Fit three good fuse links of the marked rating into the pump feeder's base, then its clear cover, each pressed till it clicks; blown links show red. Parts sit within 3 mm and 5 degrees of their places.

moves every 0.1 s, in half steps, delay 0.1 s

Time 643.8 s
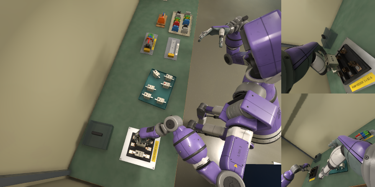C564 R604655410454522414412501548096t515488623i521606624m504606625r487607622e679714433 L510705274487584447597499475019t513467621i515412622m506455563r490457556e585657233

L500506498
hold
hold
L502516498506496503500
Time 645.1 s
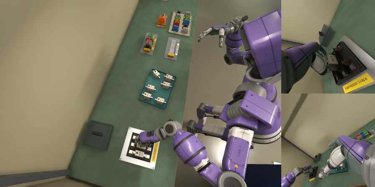C564 R604655410454521414412501548096t515488623i521606624m504606625r487607622e679714433 L510714273487586451598503478019t512467621i515411622m506455563r490457556e586657233

L500528500
L500526500
L500526500t508460477i511571467
L500524500
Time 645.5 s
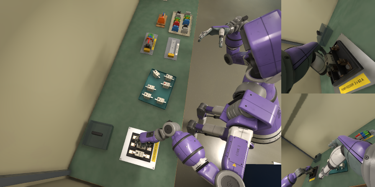C564 R605655411454521414412501548096t515488623i521606624m504606625r487607622e679714433 L510719273486586451598503478019t511467621i514411622m506455563r490457556e584656234

L500528498
L499528496t511459475i512569471
L499518496
L497506495
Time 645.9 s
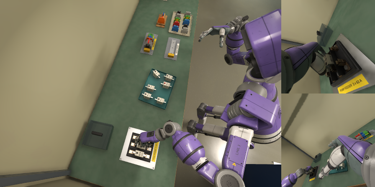C564 R605655411454521414412501548096t515488623i521606624m504606625r487607622e679714433 L511720274485586451598504478018t509466620i512410621m506455563r490457556e584656234

L497496495
L498488498e507506495
L498490498
L498492500
